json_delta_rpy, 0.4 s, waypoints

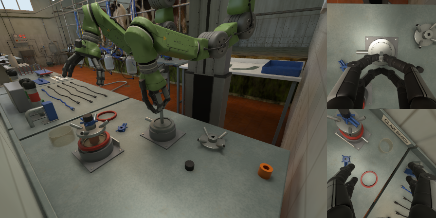R 566 -233 232, 40 -3 -91, 58 -76 28, 122, tips 18 -69 147, 18 69 147, -18 69 147, -18 -69 147. L 452 78 136, -21 -1 -98, 0 100 -2, 3, tips 18 9 146, 18 -11 146, -18 -5 145, -18 5 145. Base. Camera 827 438 383, -67 -60 -44, -65 76 -4

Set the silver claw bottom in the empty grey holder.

{"right": {"position": {"x": 0.2, "y": 0.0, "z": 0.1}, "thumb": {"thumb_x": 0.0, "thumb_y": -0.2, "thumb_z": -0.1}, "index": {"index_x": 0.0, "index_y": -0.3, "index_z": -0.2}, "middle": {"middle_x": 0.0, "middle_y": -0.3, "middle_z": -0.2}, "ring": {"ring_x": 0.0, "ring_y": 0.3, "ring_z": -0.2}}, "left": {"position": {"x": 0.4, "y": 0.6, "z": -8.1}, "grip": 0.00, "thumb": {"thumb_x": 0.0, "thumb_y": -28.0, "thumb_z": -17.5}, "index": {"index_x": 0.0, "index_y": 40.3, "index_z": -27.7}, "middle": {"middle_x": 0.0, "middle_y": 35.2, "middle_z": -26.2}, "ring": {"ring_x": 0.0, "ring_y": -35.2, "ring_z": -26.2}}}
